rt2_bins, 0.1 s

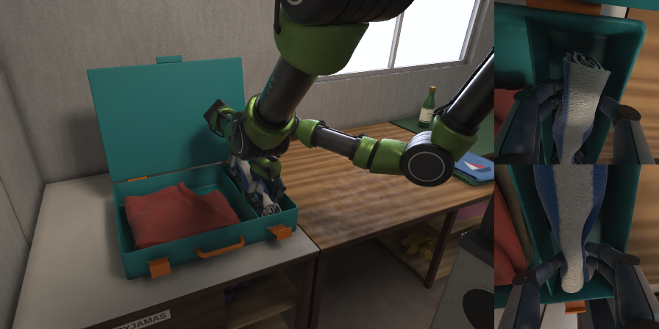R 482 91 75, 0 -4 -100, -4 -100 4, 24, tips 0 -21 146, 12 20 147, -12 20 146. L 662 80 75, 0 -3 -100, -4 -100 3, 23, tips 0 21 146, 12 -19 147, -12 -19 147. Base. Camera -229 485 620, 80 -38 -46, -43 -90 -1

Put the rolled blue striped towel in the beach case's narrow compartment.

0 128 128 126 128 128 128 211 128 128 128 128 128 128 128 128 128 128 128 126 128 128 128 212 128 128 128 128 128 128 128 128 128 128 128 128
